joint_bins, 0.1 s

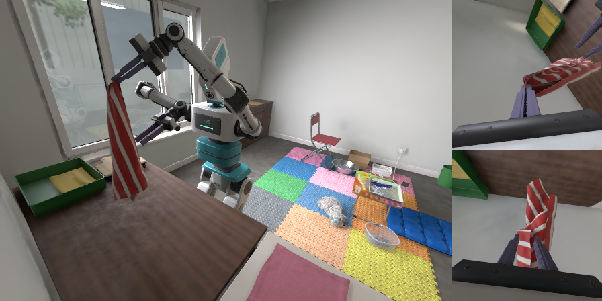R joints 123 24 -99 128 -126 92 106, 507 -61 1158, 91 -1 -42, 1 100 0, 40. L joints 126 13 -66 61 -92 82 -67, 579 -13 1418, 68 -46 -57, -48 32 -82, 3. Torso joints 348. Base. Camera 884 720 1478, -72 -56 -41, -63 78 3

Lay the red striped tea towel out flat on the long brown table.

126 128 126 125 124 126 127 80 128 128 128 128 128 128 128 9 128 128 128 128
